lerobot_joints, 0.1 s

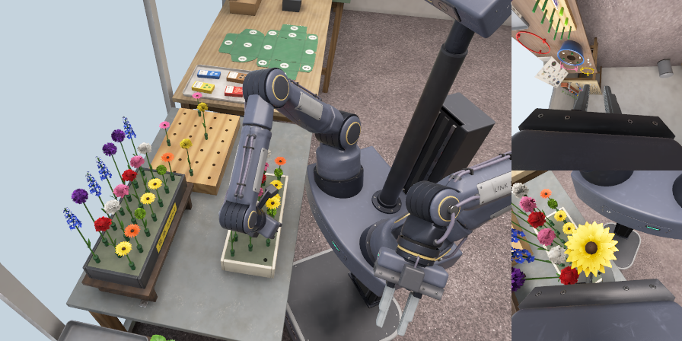R joints -21 52 14 88 -20 91 21, 347 -38 1005, -53 -29 -80, -48 88 0, 13. L joints 13 -34 15 126 -49 57 57, 301 371 1234, 51 51 -69, -71 71 0, 26. Torso joints 576. Base. Camera 618 503 1914, -25 -61 -75, -93 37 1
{"right_j1.pos": -20.6, "right_j2.pos": 52.2, "right_j3.pos": 14.0, "right_j4.pos": 88.2, "right_j5.pos": -19.5, "right_j6.pos": 91.2, "right_j7.pos": 20.6, "right_grip.pos": 12, "left_j1.pos": 12.7, "left_j2.pos": -34.2, "left_j3.pos": 14.9, "left_j4.pos": 126.1, "left_j5.pos": -49.4, "left_j6.pos": 57.2, "left_j7.pos": 57.5, "left_grip.pos": 24, "t1.pos": 576.5, "forward.pos": 0.0, "left.pos": 0.0, "turn_left.pos": 0.0}

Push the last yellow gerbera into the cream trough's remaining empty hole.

{"right_j1.pos": -22.2, "right_j2.pos": 61.3, "right_j3.pos": 14.6, "right_j4.pos": 87.5, "right_j5.pos": -29.4, "right_j6.pos": 86.4, "right_j7.pos": 14.1, "right_grip.pos": 12, "left_j1.pos": 12.7, "left_j2.pos": -34.2, "left_j3.pos": 14.9, "left_j4.pos": 126.0, "left_j5.pos": -49.4, "left_j6.pos": 57.3, "left_j7.pos": 57.4, "left_grip.pos": 24, "t1.pos": 576.0, "forward.pos": 0.0, "left.pos": 0.2, "turn_left.pos": 0.0}
